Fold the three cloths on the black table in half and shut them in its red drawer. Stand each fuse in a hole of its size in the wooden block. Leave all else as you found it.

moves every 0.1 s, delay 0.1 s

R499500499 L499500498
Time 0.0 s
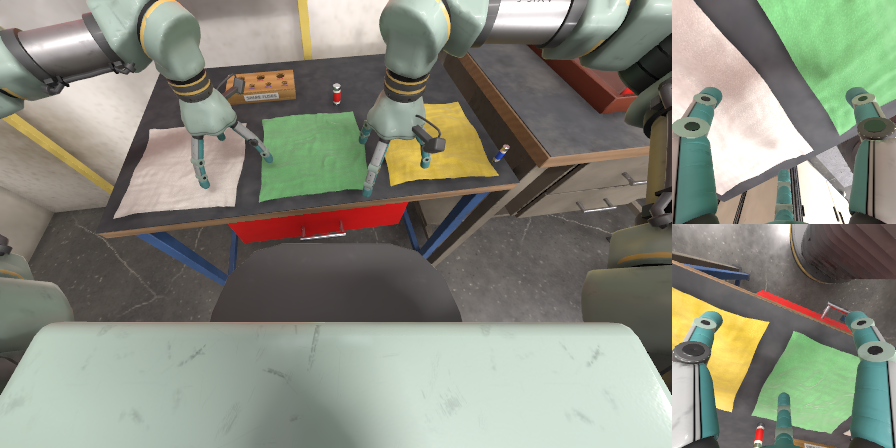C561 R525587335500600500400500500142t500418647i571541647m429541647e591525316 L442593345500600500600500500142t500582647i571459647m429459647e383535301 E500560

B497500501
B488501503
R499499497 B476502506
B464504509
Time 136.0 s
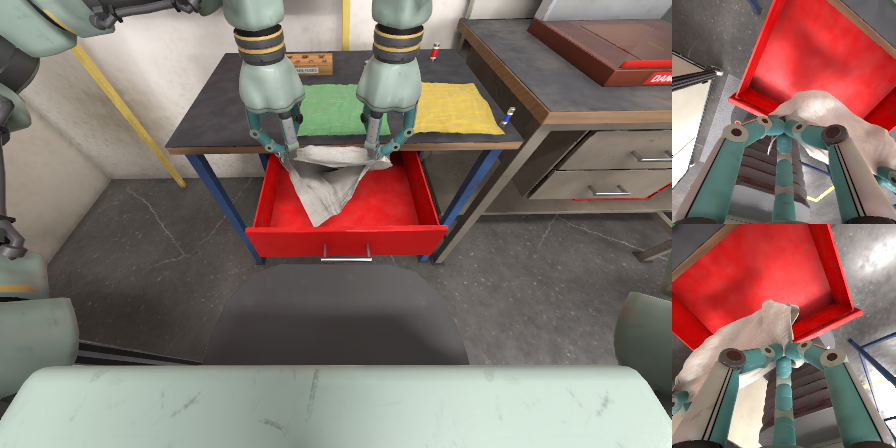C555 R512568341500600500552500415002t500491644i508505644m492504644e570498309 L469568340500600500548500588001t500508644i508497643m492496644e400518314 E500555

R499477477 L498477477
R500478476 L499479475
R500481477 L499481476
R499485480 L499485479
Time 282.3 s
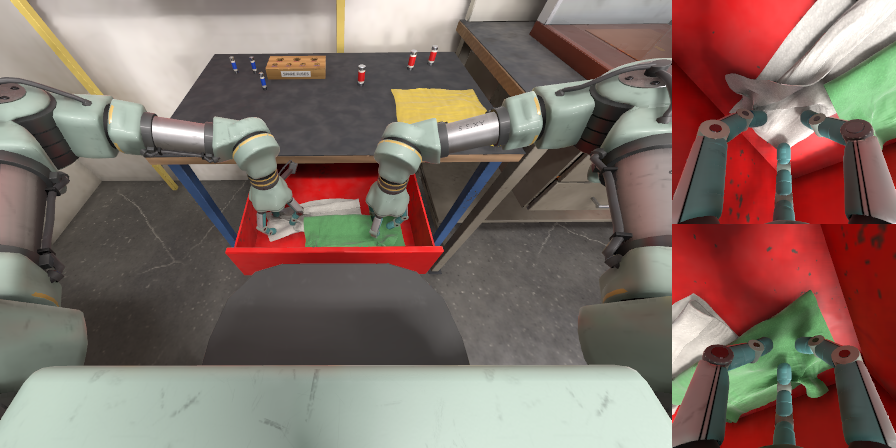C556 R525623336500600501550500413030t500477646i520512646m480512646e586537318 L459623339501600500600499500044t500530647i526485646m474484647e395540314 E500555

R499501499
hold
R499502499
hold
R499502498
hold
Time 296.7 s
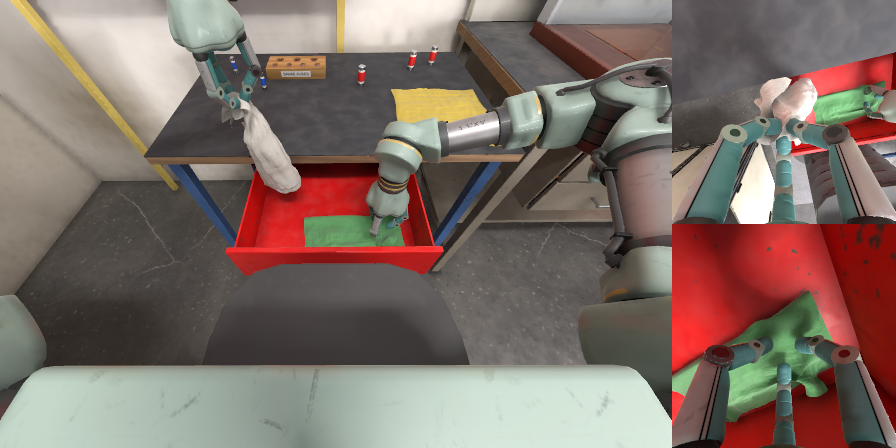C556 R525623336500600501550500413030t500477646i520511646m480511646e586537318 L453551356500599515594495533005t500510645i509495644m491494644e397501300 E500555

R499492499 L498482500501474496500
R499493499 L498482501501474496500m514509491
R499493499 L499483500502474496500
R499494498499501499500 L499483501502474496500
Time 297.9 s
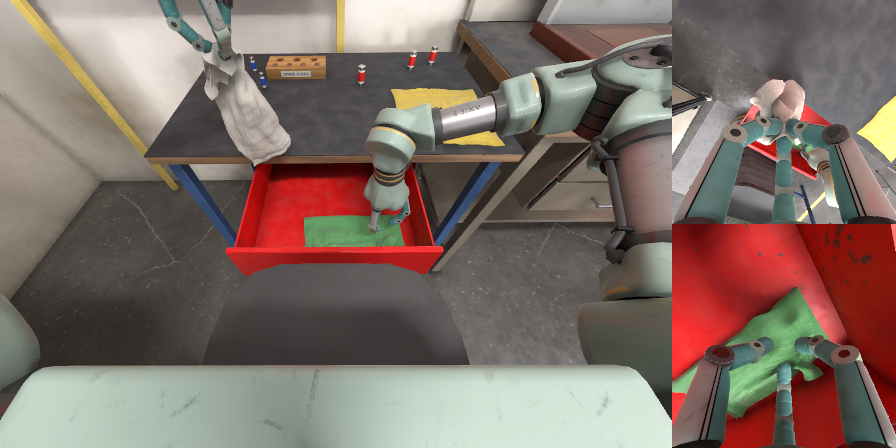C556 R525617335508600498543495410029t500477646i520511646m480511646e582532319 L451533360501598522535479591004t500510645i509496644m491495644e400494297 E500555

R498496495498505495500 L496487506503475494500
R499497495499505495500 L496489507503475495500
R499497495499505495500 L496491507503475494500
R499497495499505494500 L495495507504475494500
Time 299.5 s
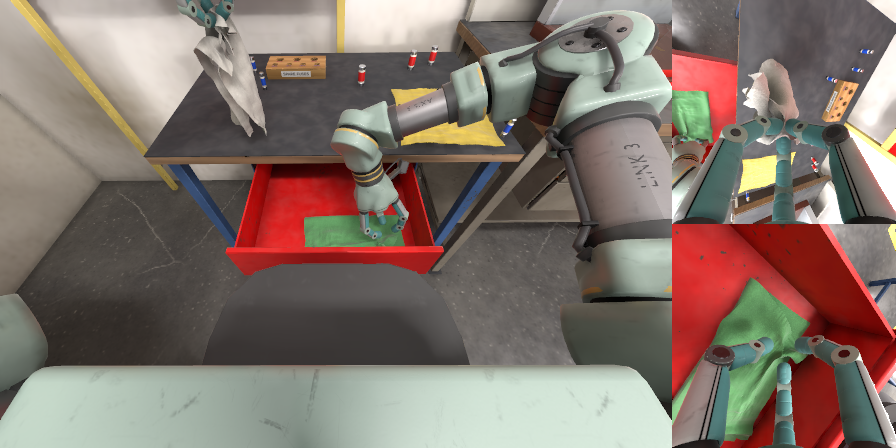C557 R529619326535592483513478403029t500477646i520511646m480511646e570532321 L450531374500591541428471563004t500510645i509496644m491495644e405501296 E500555

R499500491497508492500 L496502518506477488500
R499500491497508492500 L496502518506478488500
R499500491498508492500 L496503518506478488500
R499500491498508492500 L497503518505479489500
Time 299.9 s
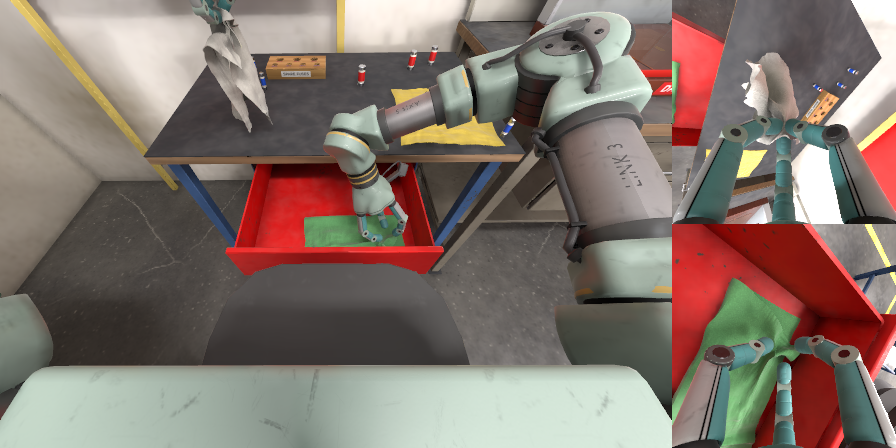C557 R530619323541589477502475403029t500477646i520511646m480511646e566533322 L449532380500588547412478541004t500510645i509496644m491495644e405504298 E500555

R500500492498507493500 L497503516505481489500
R500500493498506494500 L498503513505484491500
R500500494499504495500 L498502510504488493500
L498501505502492496500
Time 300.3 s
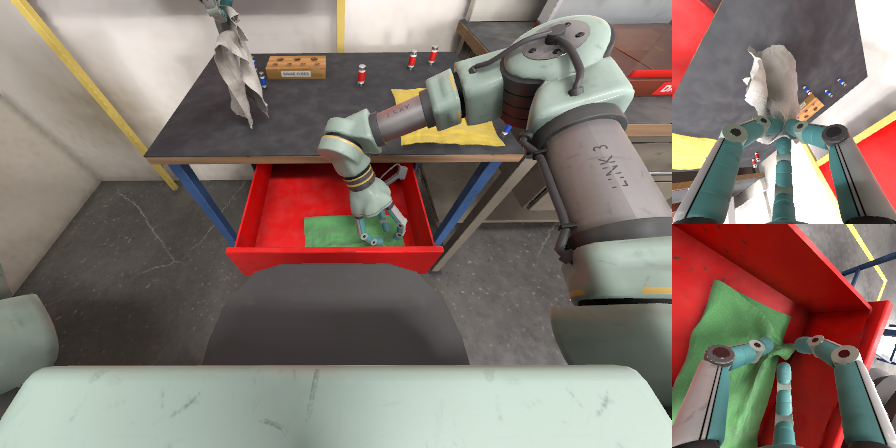C557 R530619321545585473493473404029t500477646i520511646m480511646e562534322 L448533385500586551404486523004t500510645i509496644m491495644e406507300 E500555

R499500497 L499501502501496498500
hold
hold
L499500498
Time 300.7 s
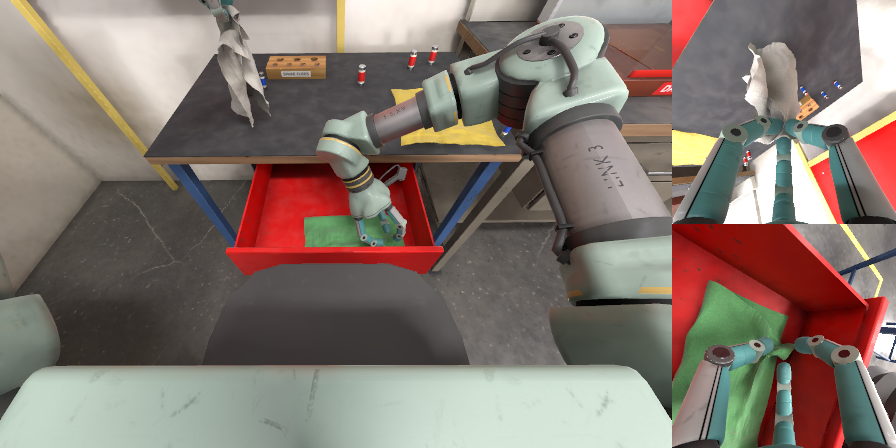C557 R530619320547584472491473404029t500477646i520511646m480511646e561534322 L448533387499585553402489516004t500510645i509496644m491495644e407507301 E500555

hold
hold
hold
L498500497
hold
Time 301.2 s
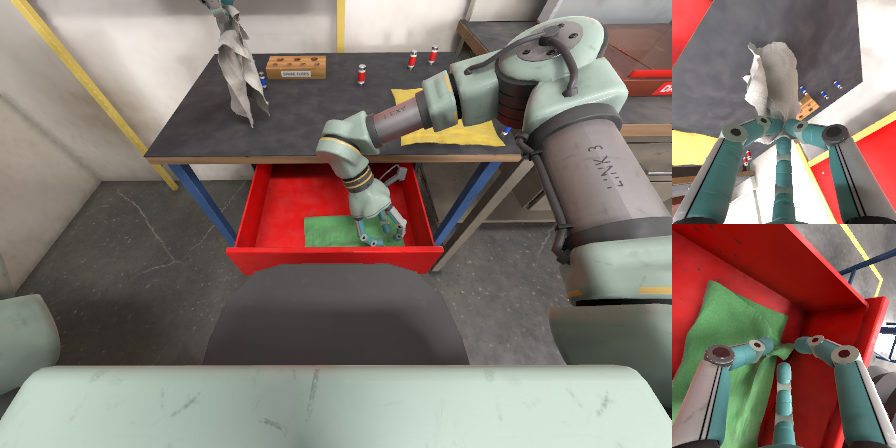C557 R530619320547584472491473404029t500477646i520511646m480511646e561534322 L448533387499585553402489516004t500510645i509496644m491495644e407507301 E500555

hold
hold
hold
hold
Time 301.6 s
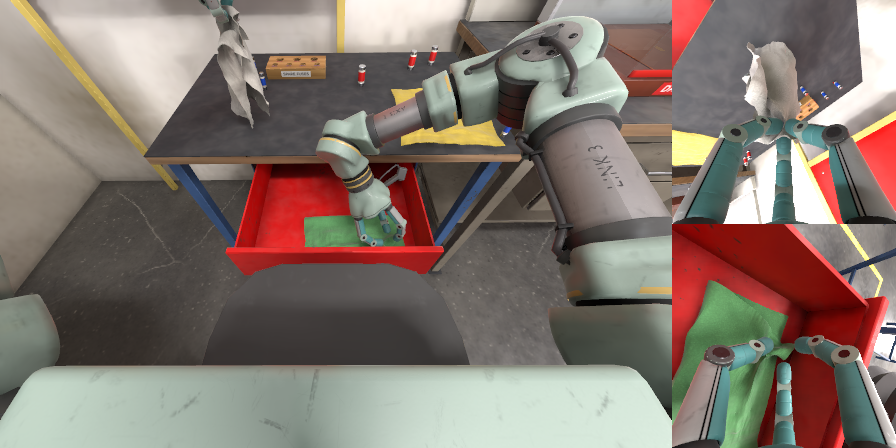C557 R530619320547584472491473404029t500477646i520511646m480511646e561534322 L448533387499585553402489516004t500510645i509496644m491495644e406507301 E500555

hold
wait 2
R499499499499501500500t500505500i496498500m504498500 L502499497500502501500
L506499495500504502500
R499500499499502499500t500505500i496498500 L511499493499508504500
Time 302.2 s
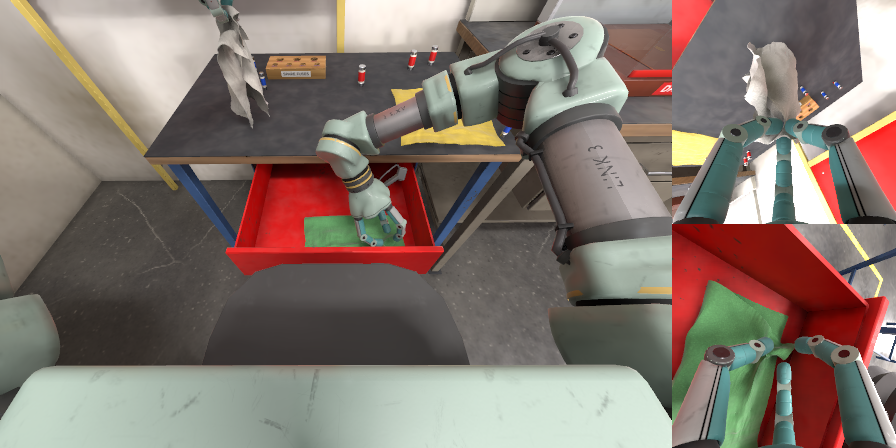C557 R530619320547584472491473404028t500478647i519511646m481511646e561534322 L448533387499585553402488517004t500510645i509496644m491495644e406507301 E500555

R499501498498502499500t500505500i496497500m504498500 L515499491499511506500
R499501497498502499500t500505500i496497500m504498500 L519499490498514508500
R499501497497502499500t500505500i496497500m504498500 L521499489498515509500
R499501497497502499500t500505500i496498500m504498500 L522499488498516509500
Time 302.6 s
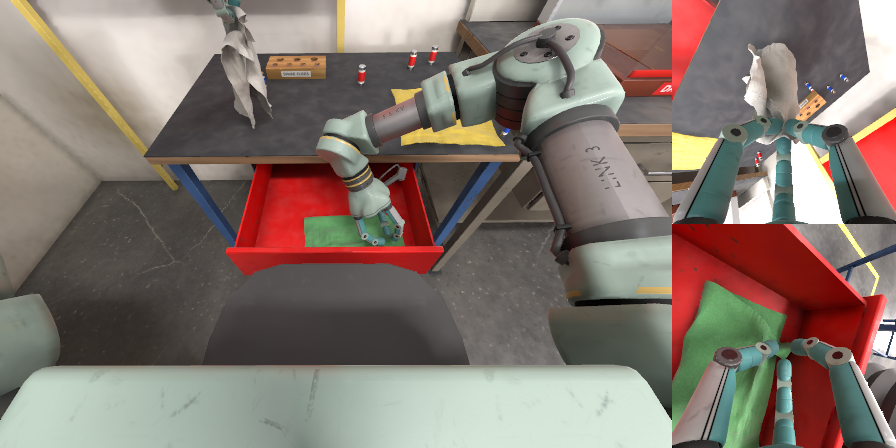C557 R530619320547583469488471405016t500485647i514508647m485509646e561535322 L453533385500586552405483527004t500510645i509496644m491495644e408506301 E500555

R499501496497502499500t500505500i496498500m504498500 L523499488498516509500
R499501496498502499500t500505500i496498500m504497500 L523499488498517509500
R499501495498502499500t500505500i495497500m504497500 L523499488498517510500
R500501495498502499500t500505500i495497500m504497500 L523500488498517510500
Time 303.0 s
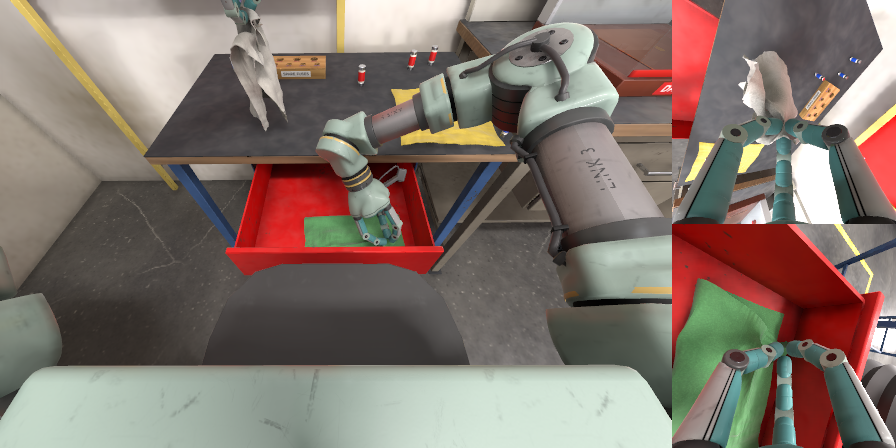C557 R530619319547581465486468406005t500491647i510506647m490506647e560536323 L460532382500587550414475544003t500510645i509496644m491495644e413503301 E500555

R500502494i495497500m504497500 L523500488498517509500
R500503493m505497499 L523500488498517509500
R500504491t500505497i494496496m506497497 L522500489499517509500m514508491
R500505489t500506497i493496496m506497497 L522500489499517509500
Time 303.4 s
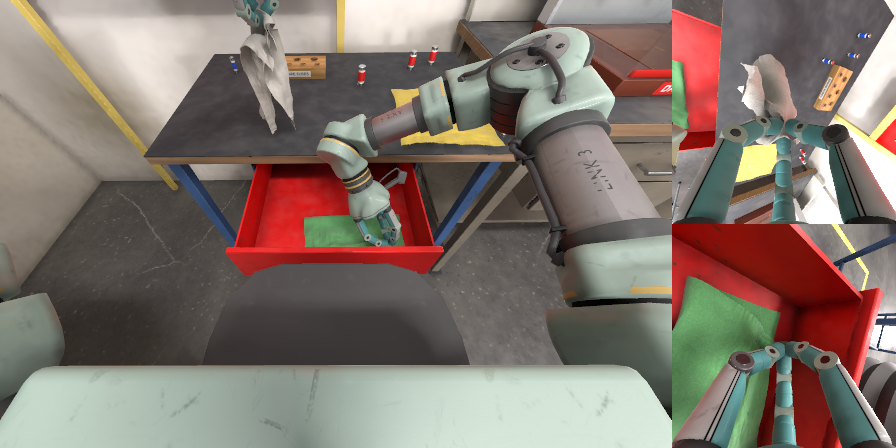C557 R530620318547580463484467407000t500493648i507504648m492504648e560537323 L468532379500588548427467560003t500510645i509496644m491495644e417501302 E500555

R500507489 L523500489498517509500
R500509490m506496497 L523500489498517508500
R500511492 L524500489498517508500
R499513493 L523500489498516508500
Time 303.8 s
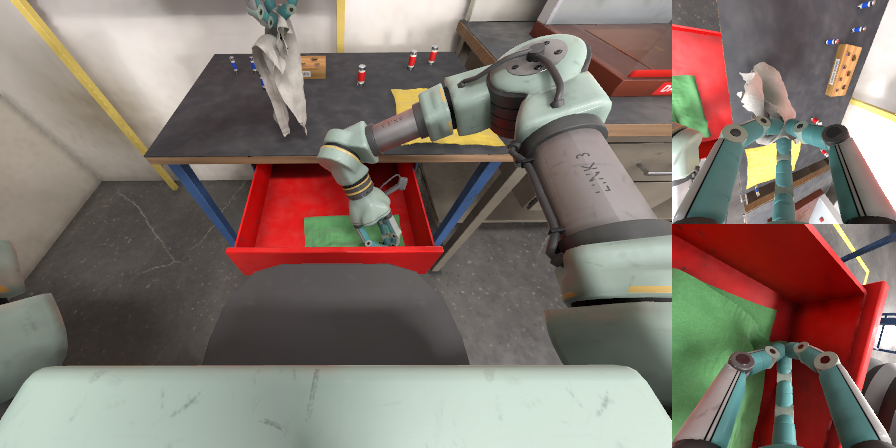C557 R530622315547580463484467407000t500494647i507504648m493504647e561538323 L476532376499589546443462573003t500510645i509496644m492495644e422499302 E500555

R499515495t500508496i491494494m508495495 L523501490499515507500
R499514496t500514493i484490489m515491490 L519501491499512506500
R499513497t500518490i479487485m520488485 L515501493499510504500
Ri479487485 L508501495499506503500
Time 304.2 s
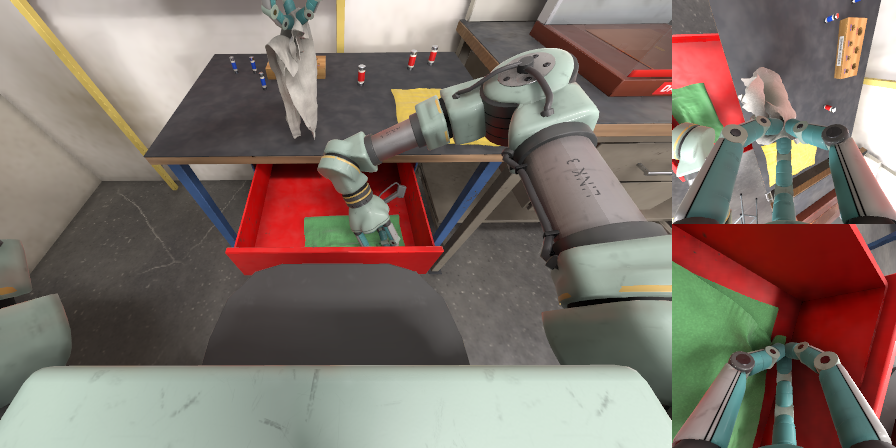C556 R526623316546580462483466407000t500495647i506504647m494504647e557538326 L480529377500590544460459582003t500510645i509496644m491495644e423494307 E500555

hold
hold
L500500498
hold
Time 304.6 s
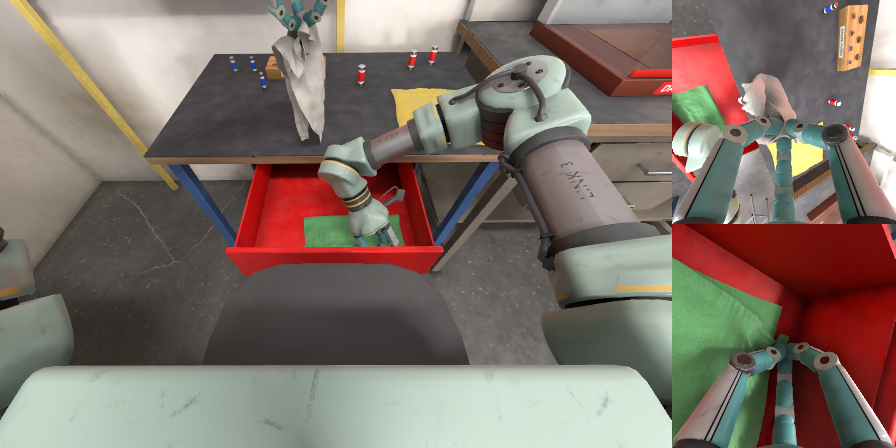C556 R526625316546580462483467407000t500495647i505504647m494504647e556540326 L482529376500590544466459585003t500510645i509496644m491495644e425493307 E500555

L499500498
hold
R499501499
R499502499
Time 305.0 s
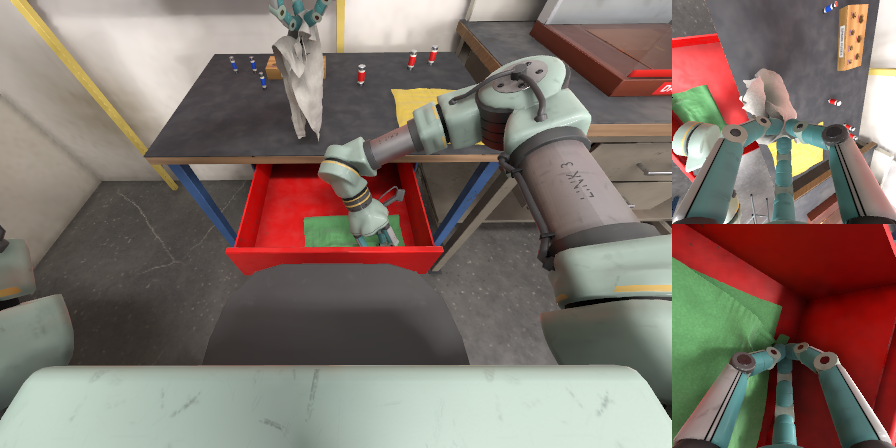C556 R526625316546580462483467407000t500495647i505504647m494504647e556540326 L482529376500590544466459585003t500510645i509496644m491495644e425493307 E500555

R498503500
R498503500
R498502501
hold
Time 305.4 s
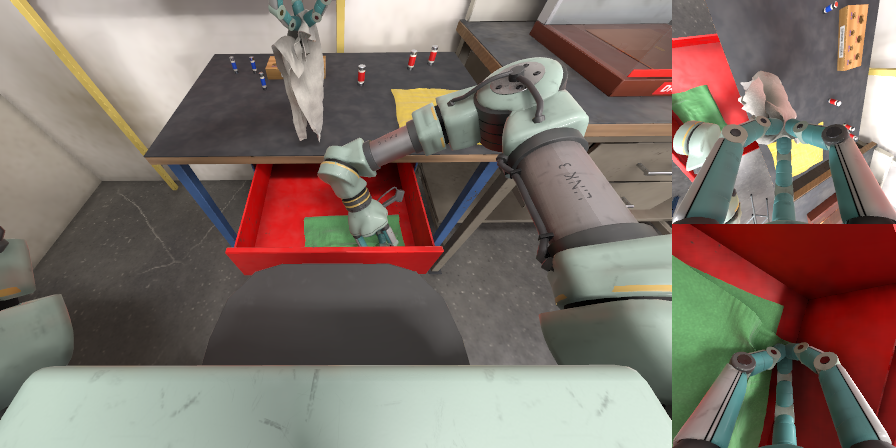C556 R526626317546580462483466407000t500495647i505504647m494504647e556541326 L482529376500590544466459585003t500510645i509496644m491495644e425493307 E500555

R499501499
hold
hold
hold
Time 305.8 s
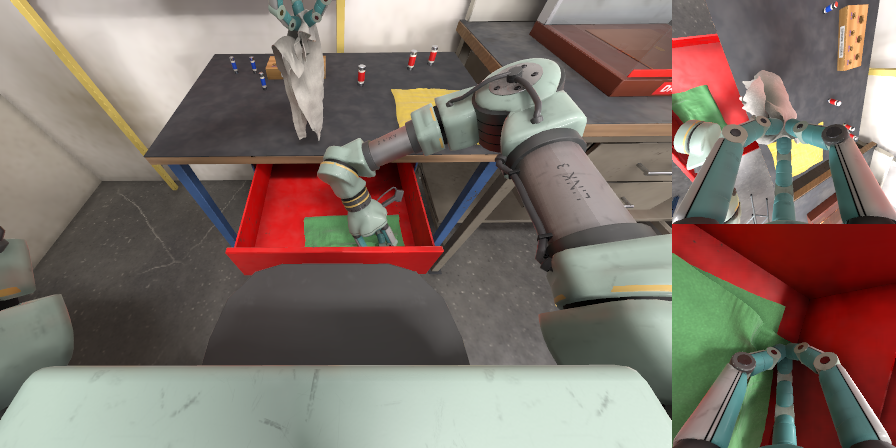C556 R526626317546580462483467407000t500496647i505505647m494505647e556541326 L482529376500590544466459585003t500510645i509496644m491495644e425493307 E500555

hold
R502500499
R504500499
R505500500
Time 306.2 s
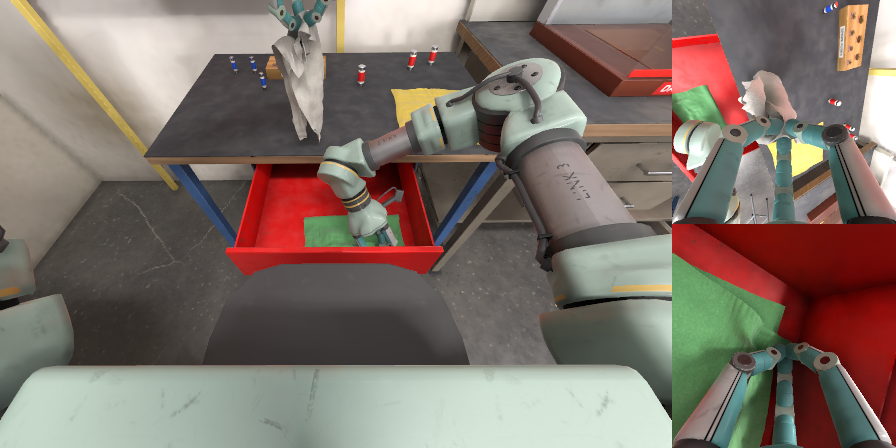C556 R526626317546580462483467407000t500496647i505505647m494505647e556541326 L482529376500590544466459585003t500510645i509496644m491495644e425493307 E500555

R505499500
R505499500
R506499499
R506499499
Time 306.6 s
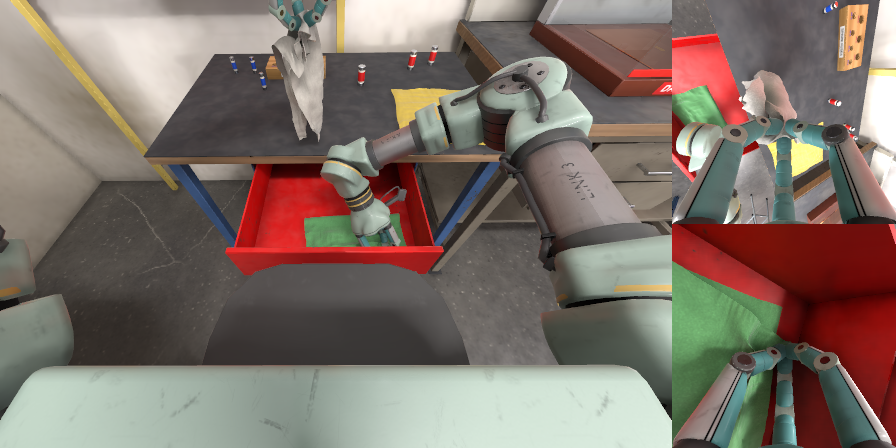C556 R528626317546580462483467407000t500496647i505505647m494505647e557540326 L482529376500590544466459585003t500510645i509496644m491495644e425493307 E500555

R506498499
R506498500
R506499500
R506499500
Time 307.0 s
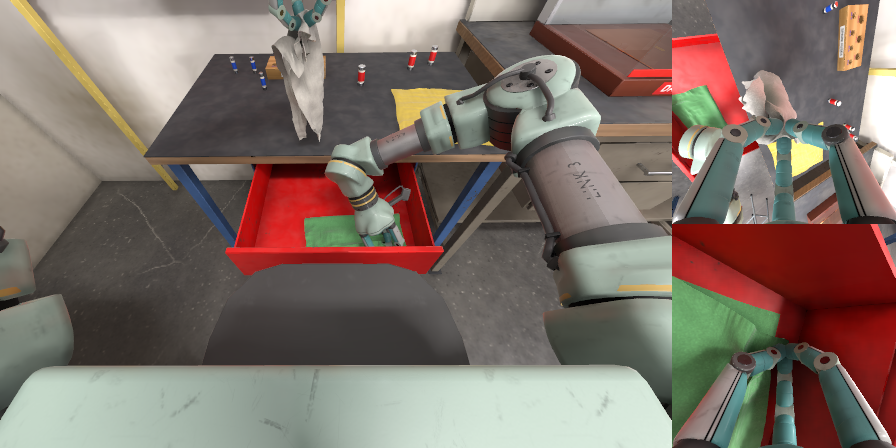C556 R530625317546580462483467407000t500496647i505505647m494505647e559540326 L482529376500590544466459585003t500510645i509496644m491495644e425493307 E500555

R506499499
R505498499
R505499499
R506499500
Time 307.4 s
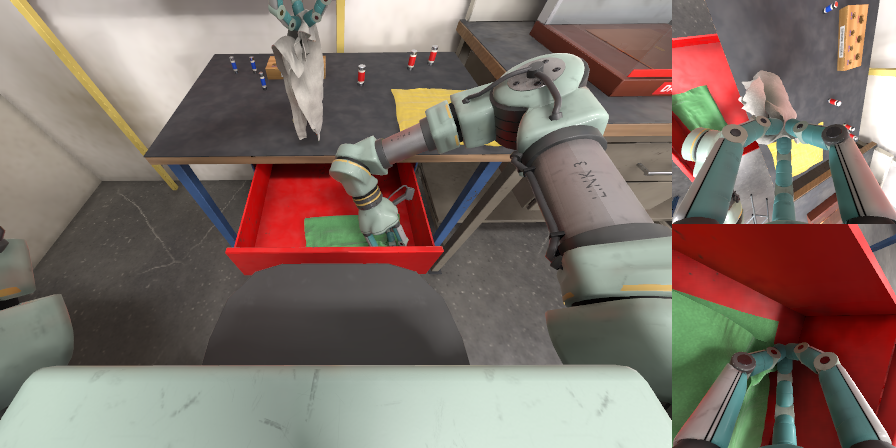C556 R532625318546580462483467407000t500496647i505505647m494505647e561539325 L482529376500590544466459585003t500510645i509496644m491495644e425493307 E500555

R505499500
R504499499
Rt500516490
Rt500513492i484489488m515490489
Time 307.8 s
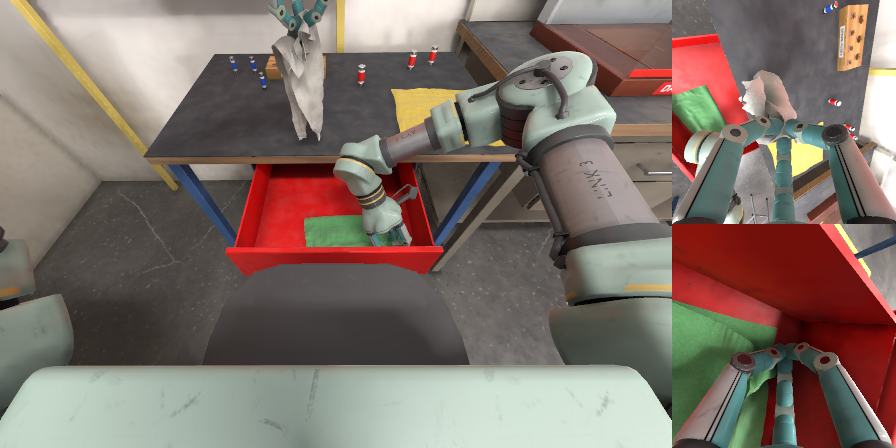C556 R534625318546580462483467407000t500496647i505505647m494505647e563539325 L482529376500590544466459585003t500510645i509496644m491495644e425493307 E500555

Rt500505497i492495495m507495496
Rt500503498i495497497m504497498
Ri495497497
R499498499t500504497i495497497m504498497
R498494500
R498488500500500501500
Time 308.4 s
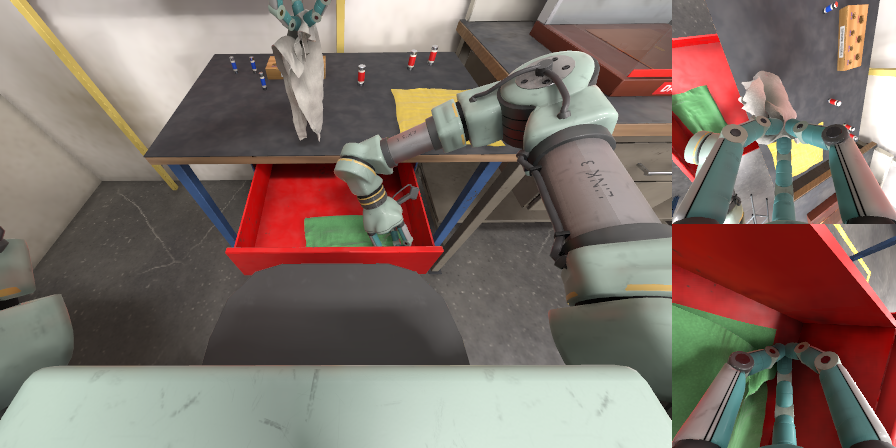C556 R534625318546580462483467407000t500494647i506505647m493505647e563538325 L482529376500590544466459585003t500510645i509496644m491495644e425493307 E500555

R497482502501498502500t500504498
R496476503501495505500
R495472507503491510500
R493471510503488514500
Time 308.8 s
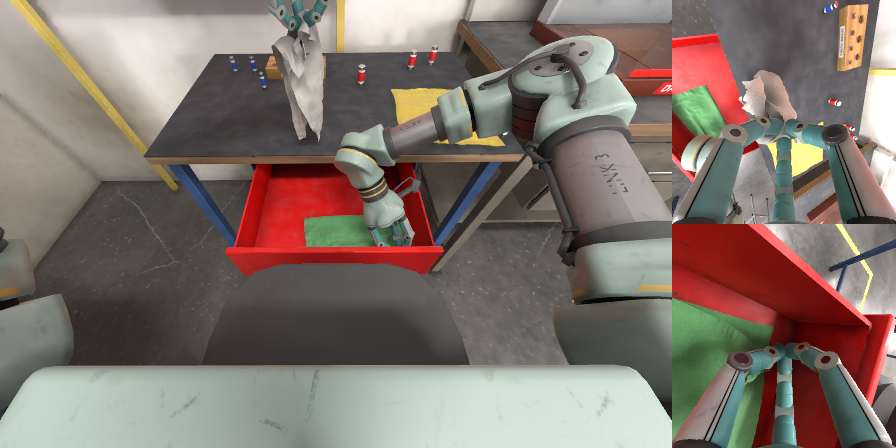C556 R533619319545582464487467407000t500494647i506505647m493505647e564535324 L482529376500590544466459585003t500510645i509496644m491495644e425493307 E500555

R492472512503487516500
R492475513503487515500
R492480512503489513500
R494486510502492510500t500503498
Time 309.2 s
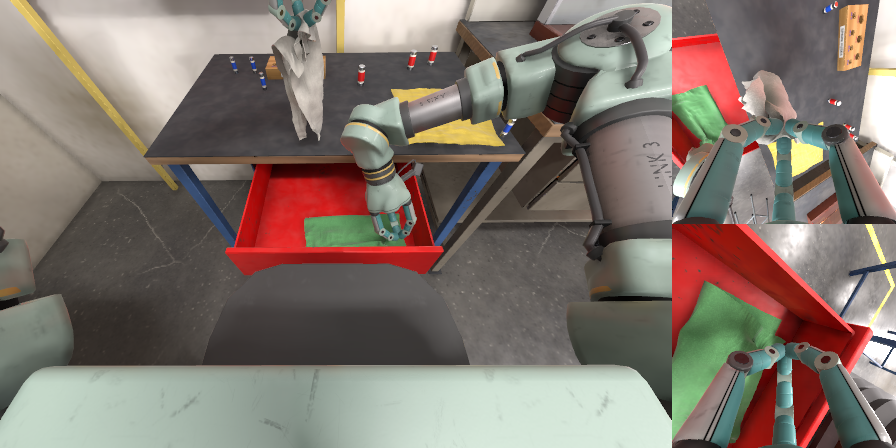C556 R531611323535590473505469405000t500494647i506505647m493505647e569527322 L482529376500590544466459585003t500510645i509496644m491495644e425493307 E500555

R495492506i495498497
hold
hold
hold
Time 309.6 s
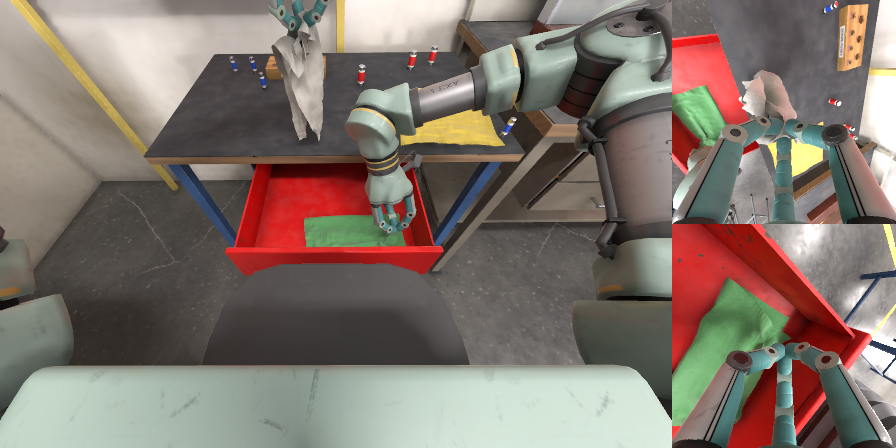C556 R530608326530592476512471405000t500494646i506505647m493505647e572525320 L482529376500590544466459585003t500510645i509496644m491495644e425493307 E500555

hold
R499501497500501498500
R499504495500503496500
R499507492500505492500
R498510490499506489500
R498513489499508487500
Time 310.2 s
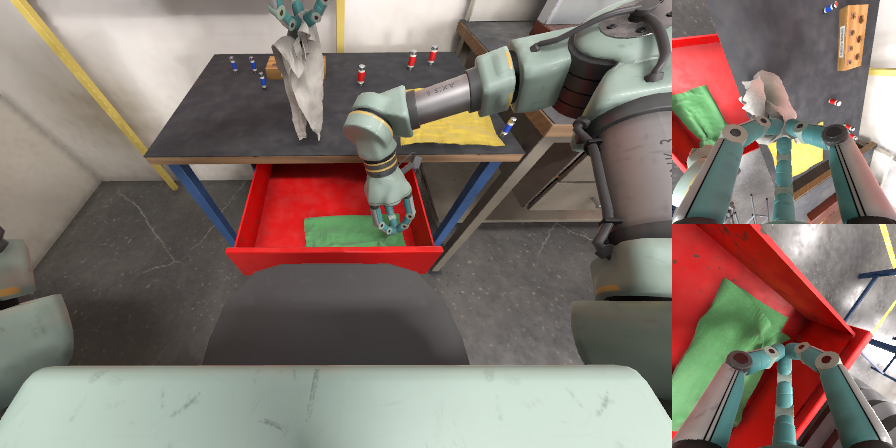C556 R530609325532591475509471405000t500494646i506505647m493505647e571525321 L482529376500590544466459585003t500510645i509496644m491495644e425493307 E500555

R498516489499509486500
R498518489499510485500
R498519489499510484500
R498520490499509486500
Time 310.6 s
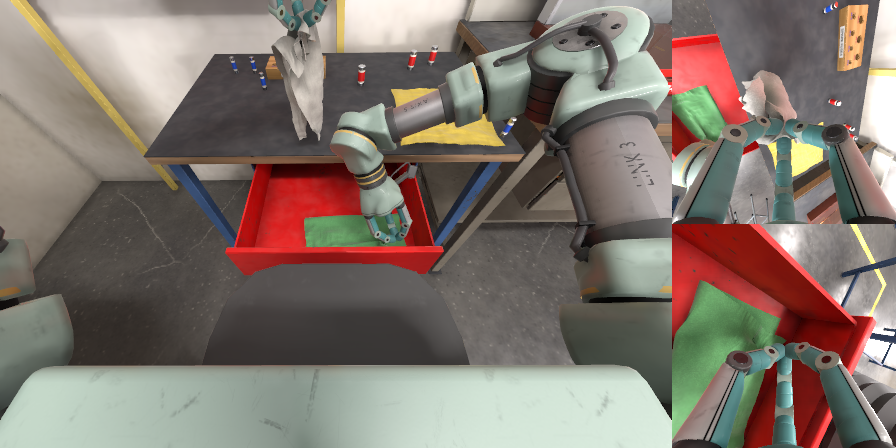C556 R530613322543585470495469405000t500494646i506505647m493505647e563529323 L482529376500590544466459585003t500510645i509496644m491495644e425493307 E500555

R498521491499507488500
R499521492499505492500
R499520493
R499517494
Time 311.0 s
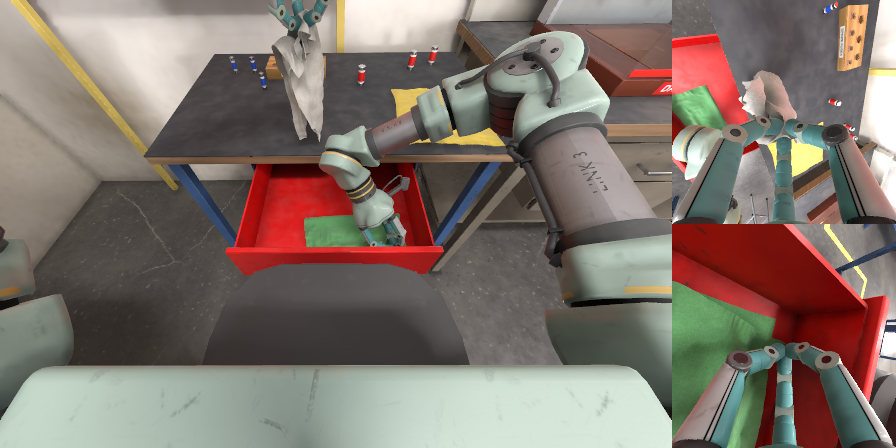C556 R530620319552578465483469406000t500494646i506505647m493505647e555535325 L482529376500590544466459585003t500510645i509496644m491495644e425493307 E500555

R499513496
R499510497m505497497
R499507498
hold
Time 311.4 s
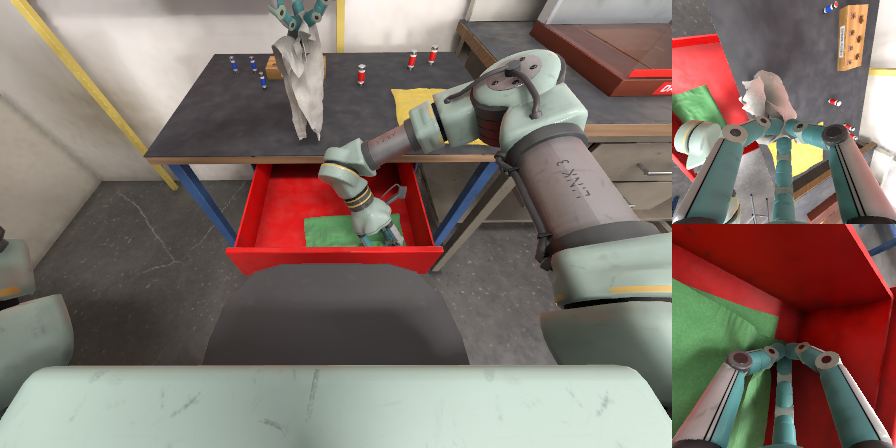C556 R530625318552577464481469407000t500494646i506505647m493505647e554539326 L482529376500590544466459585003t500510645i509496644m491495644e425493307 E500555

Rt500510495i489493493m511493493
R501500498t500515492i482489487m518490488
R504500498t500516491i480488486m520489487
R506500499t500516491
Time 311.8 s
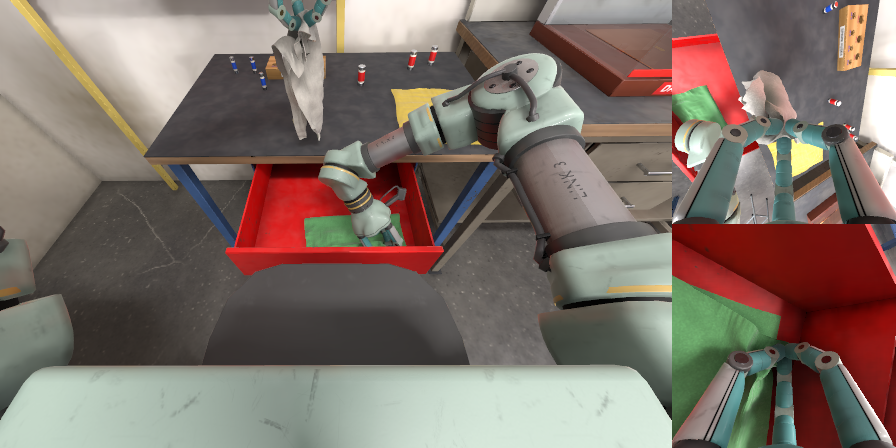C556 R530626318552577464481469407000t500495646i506505647m494504646e554540326 L482529376500590544466459585003t500510645i509496644m491495644e425493307 E500555

R506500499m519488487
R506500499
R506500499i480487486
R506499499t500516491
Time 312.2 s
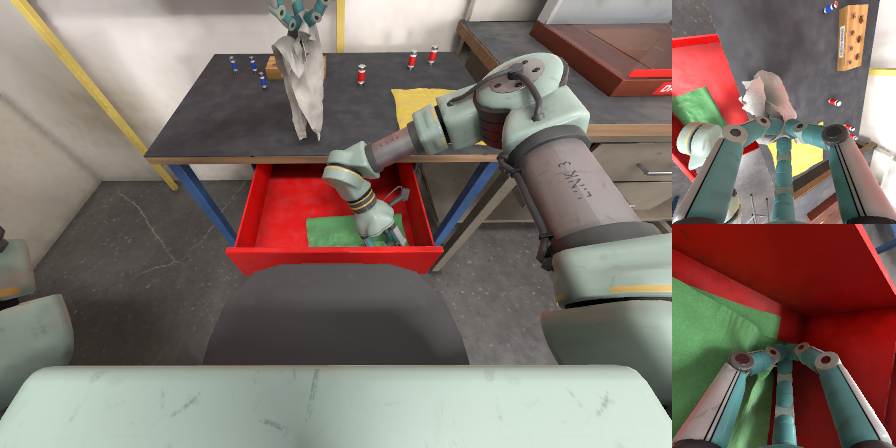C556 R532626318552577464481469407000t500495646i505505647m494504646e556539326 L482529376500590544466459585003t500510645i509496644m491495644e425493307 E500555

R506499499
R506500498
R506500498
R506500499
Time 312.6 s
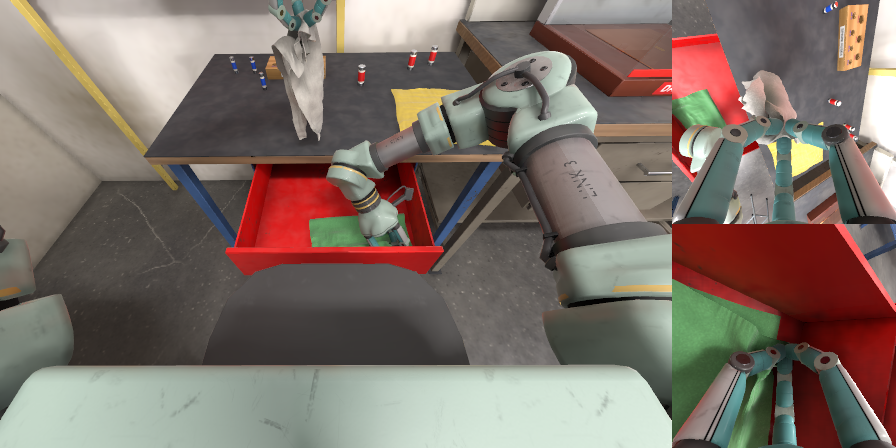C556 R534626318552577464481469407000t500495646i505505647m494504646e558539326 L482529376500590544466459585003t500510645i509496644m491495644e425493307 E500555

R506500499
hold
hold
hold
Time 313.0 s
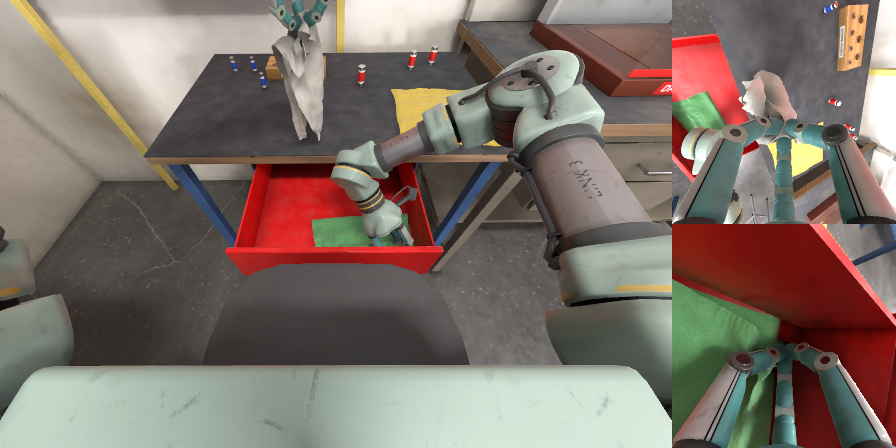C556 R536626318552577464481469407000t500495646i505505647m494504646e560539326 L482529376500590544466459585003t500510645i509496644m491495644e425493307 E500555

hold
R500496499
R499491499
R498485500501499501500
R497480501501498503500
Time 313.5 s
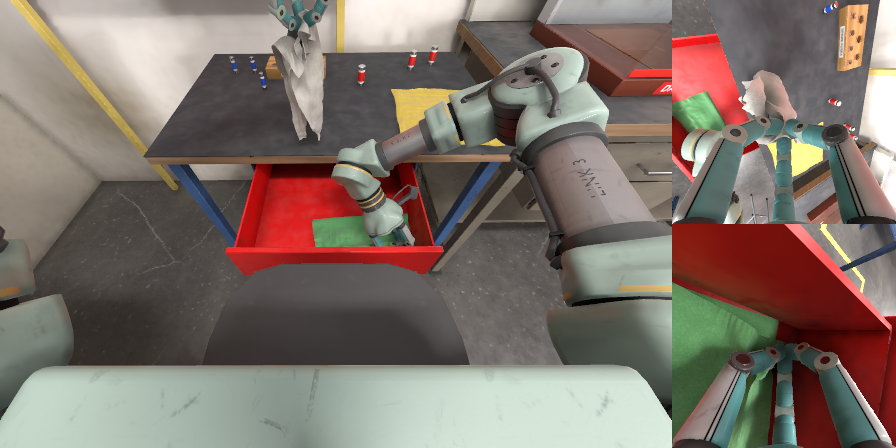C556 R536624318552577464481469407000t500495646i505505647m494504646e560538325 L482529376500590544466459585003t500510645i509496644m491495644e425493307 E500555

R495476503501495507500
R494474505501492512500
R493474507501490515500
R491475510502489517500
